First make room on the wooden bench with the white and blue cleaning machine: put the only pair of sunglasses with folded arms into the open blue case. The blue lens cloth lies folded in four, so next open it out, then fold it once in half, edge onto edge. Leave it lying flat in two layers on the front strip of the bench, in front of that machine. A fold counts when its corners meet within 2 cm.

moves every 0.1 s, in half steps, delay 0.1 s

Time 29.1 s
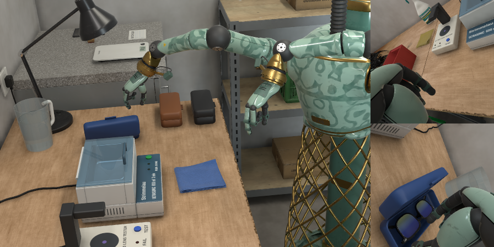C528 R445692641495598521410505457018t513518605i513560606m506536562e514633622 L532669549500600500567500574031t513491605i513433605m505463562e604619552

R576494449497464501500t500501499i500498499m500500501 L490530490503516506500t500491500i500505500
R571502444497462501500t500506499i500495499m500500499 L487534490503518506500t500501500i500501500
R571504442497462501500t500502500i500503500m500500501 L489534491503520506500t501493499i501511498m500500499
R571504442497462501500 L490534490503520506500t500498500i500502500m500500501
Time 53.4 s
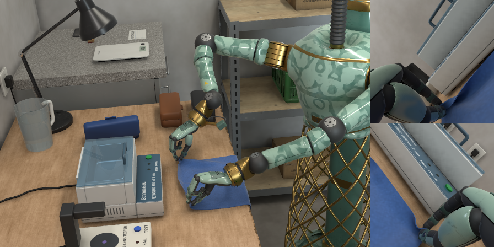C528 R478715592484598486410480462000t513533603i514546604m506537555e505649656 L488716537442579478577561520000t513467604i514454605m506463555e584679559

R500480500 L503478502
R496464500501500498500 L501462503
R493452500 L499448502501500498500
R492438502500500496500 L497436501
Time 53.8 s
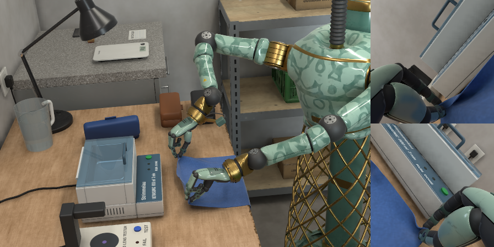C528 R478711592485598486409480462000t513533603i514546604m506537555e505647657 L487711537442579478577561520000t513467604i514454605m506463555e583677557

R493430500501500494500 L496430502501500498500
R496426500503500495500 L498426503501500498500
R497426501503498495500 L502426504501500498500
R500426500504498493500 L506426501501500498500e498450496
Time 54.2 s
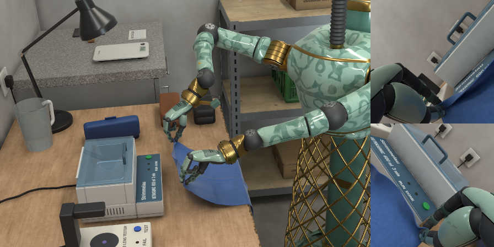C528 R476697592488599488409484462000t513533603i514546604m506537555e508642661 L485697537444580479578560520000t513467604i514454605m506463555e582665554

R502428501504498493500e505484496 L506428501501500498500e497456505
R503434499504498493500e507480495 L505434503501500498500e493462508
R502444501503498495500 L505444503501500498500
R502460501502498497500 L507460504
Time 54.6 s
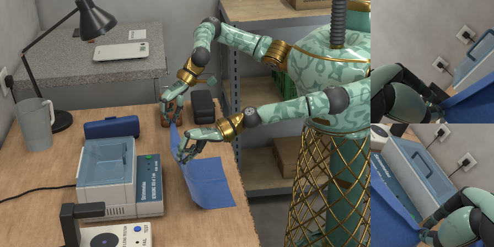C528 R475682592494599490409491460000t513533603i514546604m506537555e510638662 L484682537446581479579558520000t513467604i514454605m506463555e582654554

R504476500 L507476504
R504488500501500498500 L508490502
hold
hold
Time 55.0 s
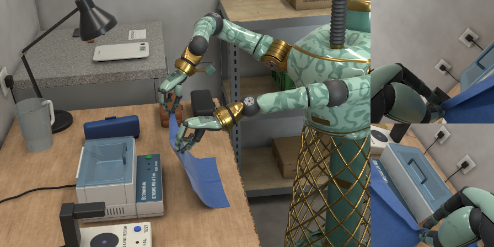C528 R475675592497600491409493459000t513533603i514546604m506537555e511635661 L484675537446582479579557520000t513467604i514454605m506463555e582651555

L510500503500500500500
hold
hold
hold
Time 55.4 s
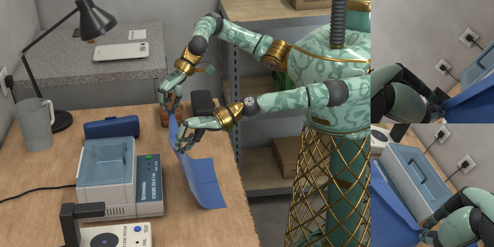C528 R475675592497600491409493459000t513533603i514546604m506537555e511635661 L484675537446582479579557520000t513467604i514454605m506463555e582651555

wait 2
R504504500499494502500 L510506503
R506512501499488502500 L512514503501500498500
R509522501500480504500 L513524501
R512532500500472504500 L515532502501500498500
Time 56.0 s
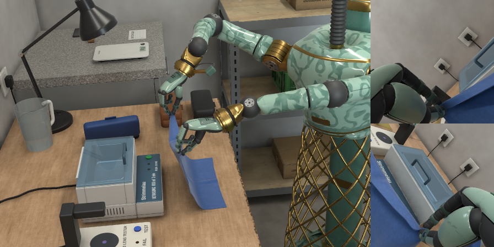C528 R476677592496599490412492454000t513533603i514546604m506537555e511636662 L484677537447582480580557520000t513467604i514454605m506463555e582651555

R514538499500468507500 L517538503500500496500
R516542500500464507500 L520542502501500494500
R521544503498464508500 L526544503502500489500
R528544504495464509500 L530544504502500485500
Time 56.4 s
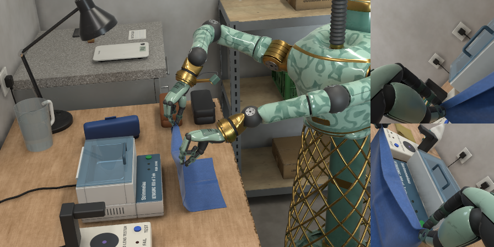C528 R478686592494599489427488433000t513533603i514546604m506537555e510642666 L486686537450584480582553521000t513467604i514454605m506463555e583654553

R535544504493464508500 L534544506504502481500
R538544506492466507500 L537544508506502478500
R540546507492466507500 L540544507505502475500
R540546507492466509500 L538544506505502475500
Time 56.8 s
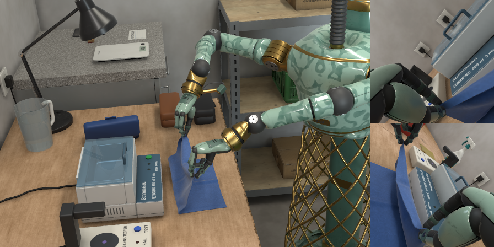C528 R486697593491598481451479416000t513533603i514546604m506537555e512655675 L493697538465592484590538521000t513467604i514454605m506463555e585654550

R537544508491466508500 L536542505505502475500
R536540509490468506500 L535540507502502476500
R532534509491470504500 L533534507503502479500
R528530507491474504500 L531528506502502480500
